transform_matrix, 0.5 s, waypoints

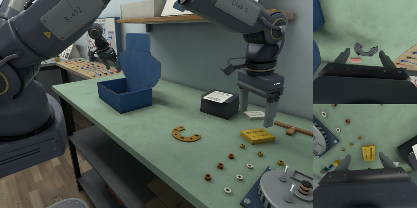R 571 -522 97, 12 -6 -99, 46 89 0, 87. L 551 279 103, 39 7 -92, -17 99 1, 90. Base. Camera 63 -697 315, 59 71 -38, 77 -64 0
right matrix: -0.882 0.456 0.120 0.571 0.452 0.890 -0.059 -0.522 -0.134 0.002 -0.991 0.097; gripper: 0.087
left matrix: -0.904 -0.168 0.394 0.551 -0.151 0.986 0.072 0.279 -0.400 0.006 -0.916 0.103; gripper: 0.090
base: 0.000 0.000 0.000

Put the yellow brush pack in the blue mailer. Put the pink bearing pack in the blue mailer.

right matrix: -0.875 0.470 0.118 0.610 0.466 0.882 -0.064 -0.523 -0.135 -0.001 -0.991 0.060; gripper: 0.081
left matrix: -0.900 -0.169 0.402 0.651 -0.153 0.986 0.072 0.272 -0.408 0.004 -0.913 0.063
